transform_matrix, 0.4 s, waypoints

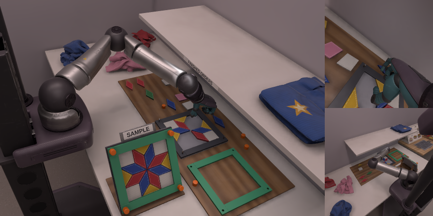R 614 -76 50, 0 3 -100, 100 4 0, 32, tips 16 15 108, 16 79 108, 7 44 73, -10 41 63, -22 39 57. Base. Camera -6 -810 851, 38 67 -64, 89 -45 7
matrix: -0.038 0.999 0.000 0.614 0.999 0.038 0.031 -0.076 0.031 0.001 -1.000 0.050; gripper: 0.032; thumb: 0.016 0.015 0.108; index: 0.016 0.079 0.108; middle: 0.007 0.044 0.073; ring: -0.010 0.041 0.063; little: -0.022 0.039 0.057
base: 0.000 0.000 0.000

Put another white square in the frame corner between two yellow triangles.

matrix: -0.060 0.998 -0.004 0.623 0.998 0.060 0.008 0.021 0.008 -0.004 -1.000 0.039; index: 0.016 0.078 0.108; ring: -0.010 0.041 0.065; little: -0.022 0.039 0.059
